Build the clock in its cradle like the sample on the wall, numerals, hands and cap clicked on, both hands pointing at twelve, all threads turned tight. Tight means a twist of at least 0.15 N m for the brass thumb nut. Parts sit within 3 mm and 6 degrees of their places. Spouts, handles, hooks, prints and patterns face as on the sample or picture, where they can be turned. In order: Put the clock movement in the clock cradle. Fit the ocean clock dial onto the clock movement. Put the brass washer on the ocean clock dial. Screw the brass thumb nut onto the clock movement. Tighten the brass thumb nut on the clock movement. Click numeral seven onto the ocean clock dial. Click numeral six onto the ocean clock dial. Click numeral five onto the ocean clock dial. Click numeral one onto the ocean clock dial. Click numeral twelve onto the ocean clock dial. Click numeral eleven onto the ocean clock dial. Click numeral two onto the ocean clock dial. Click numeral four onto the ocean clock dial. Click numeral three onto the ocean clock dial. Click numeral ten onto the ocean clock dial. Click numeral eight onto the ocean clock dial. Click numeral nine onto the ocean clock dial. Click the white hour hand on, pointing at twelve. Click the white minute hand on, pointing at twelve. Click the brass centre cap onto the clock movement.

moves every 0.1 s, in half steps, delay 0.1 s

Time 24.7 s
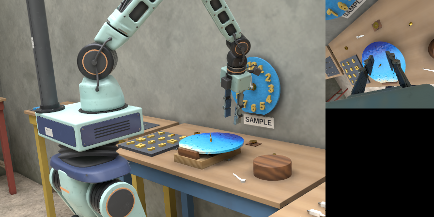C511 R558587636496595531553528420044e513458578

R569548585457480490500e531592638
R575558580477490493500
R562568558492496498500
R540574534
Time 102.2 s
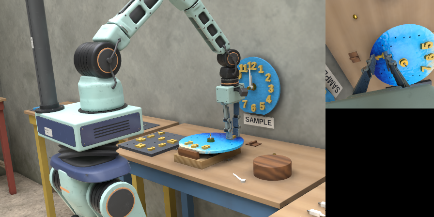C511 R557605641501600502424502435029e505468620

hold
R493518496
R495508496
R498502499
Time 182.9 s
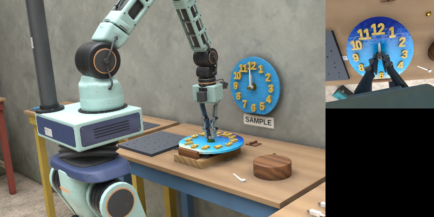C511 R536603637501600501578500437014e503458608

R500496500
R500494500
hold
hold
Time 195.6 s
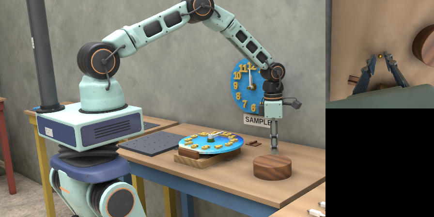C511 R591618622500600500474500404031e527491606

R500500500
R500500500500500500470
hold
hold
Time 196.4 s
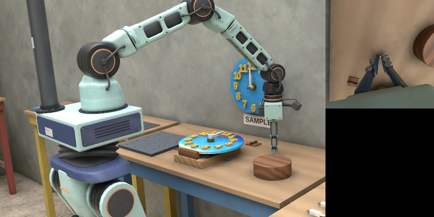C511 R591619622500600500474500404012e528491606

hold
hold
hold
R500484500
R500462500
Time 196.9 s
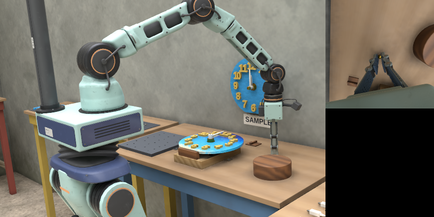C511 R591619622500600500474500404012e528491606

R498428499
R496402501
R477392506
R455404512
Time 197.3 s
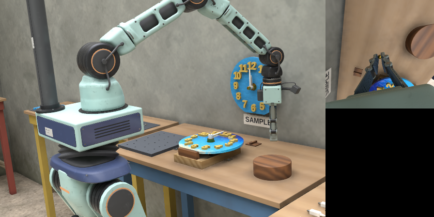C511 R590602622501600500474500404012e523481605

R421438521
R395468530
R382492533
R378502531
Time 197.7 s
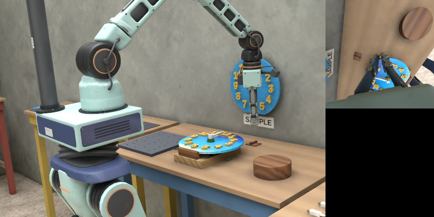C511 R572590627501600500474500404012e510464606

R380504532
R380504532
R394508528500502500500
R415514521
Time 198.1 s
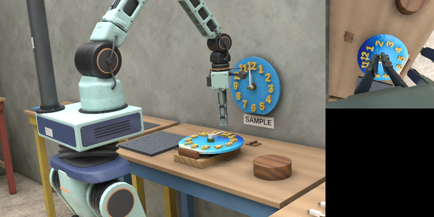C511 R546591635501600500474500404012e497454610

R448522514
R481524507
R498518501
R500508500
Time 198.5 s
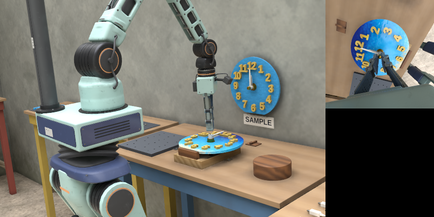C511 R536595637501600500473500404012e492453613

hold
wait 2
R500502500
R498506499
R498510499
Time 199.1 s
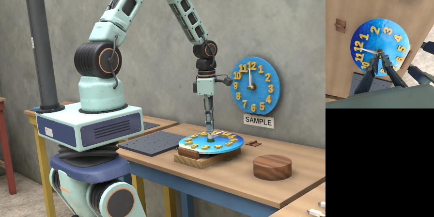C511 R536596637501600500473500404012e493454613

R500510500
R502510501
R502510501
hold
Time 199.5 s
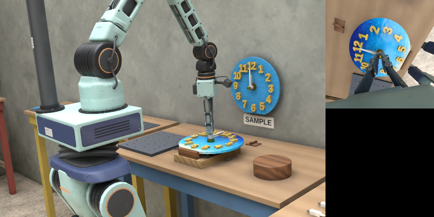C511 R536598637501600500473500404012e494455614

R502508501
hold
hold
hold
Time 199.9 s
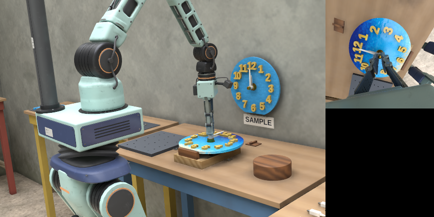C511 R536598637501600500473500404012e494455614

hold
R500504500
R500506500
R500514500
R500520500
R500526500
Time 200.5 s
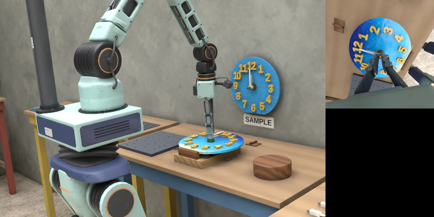C511 R536598637501600500473501404012e494455614

R500528500
R499526502
R499522502
R499514502
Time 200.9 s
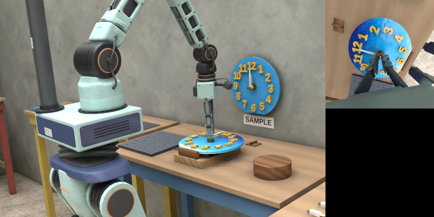C511 R536599637501600500473501404012e495456615

R500504500
R500498500
R500492500
hold
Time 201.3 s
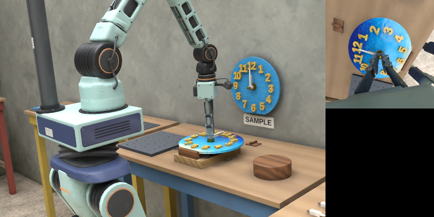C511 R536599637501600500473500404012e494456614

hold
hold
R499498502
R500500500500500500512
R500500500
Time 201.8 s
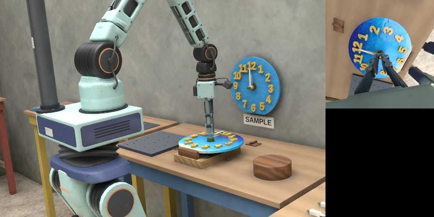C511 R536599637501600500473500404012e494456614

hold
hold
R500498500
R500486500
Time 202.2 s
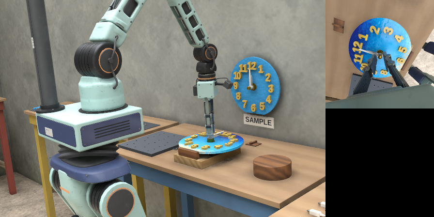C511 R536599637501600500473500404024e494455614

R498470499500500500526
R497452497
R493440494
R489432488
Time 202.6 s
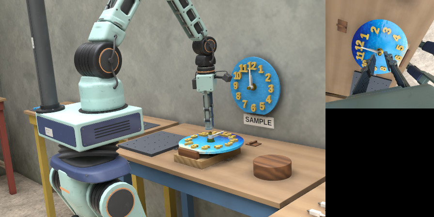C511 R536591637501600500473501404037e491452612

R484434485
R487450488
R492470491
R497486497
